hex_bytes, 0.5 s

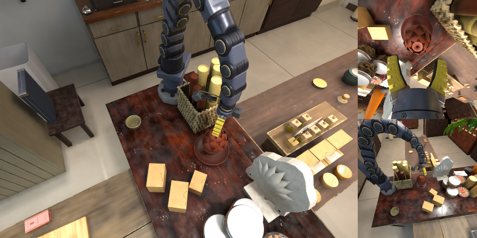R 139 520 333, 0 100 0, 46 0 89, 66. Camera 1666, 0 83 56, 100 0 0

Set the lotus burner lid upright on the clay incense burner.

done
